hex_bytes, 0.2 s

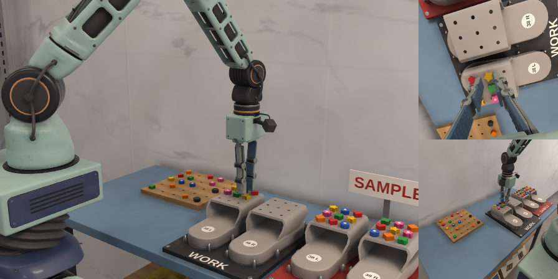R 89 412 1138, 0 100 0, -61 -1 -79, 24. Base. Camera 536, 0 25 97, 100 1 0

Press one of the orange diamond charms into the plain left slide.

6807B9773800800800C43800800800
